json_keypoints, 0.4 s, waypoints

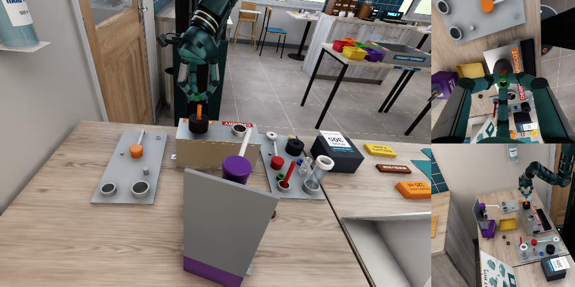R 356 -41 237, 0 -1 -100, -64 77 -1, 19, tips 0 -17 152, 16 9 152, -16 9 152. Base. Camera 898 -80 505, -77 15 -62, 12 99 10
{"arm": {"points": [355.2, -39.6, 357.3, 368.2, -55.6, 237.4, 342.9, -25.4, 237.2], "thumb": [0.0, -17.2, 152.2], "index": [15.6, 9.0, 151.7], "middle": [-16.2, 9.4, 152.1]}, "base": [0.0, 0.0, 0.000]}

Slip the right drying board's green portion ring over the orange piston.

{"arm": {"points": [359.8, -30.7, 354.9, 368.5, -40.1, 234.9, 352.0, -21.5, 234.8], "thumb": [0.0, -9.8, 148.6], "index": [6.2, 3.7, 147.2], "middle": [-5.1, 2.9, 146.4]}}
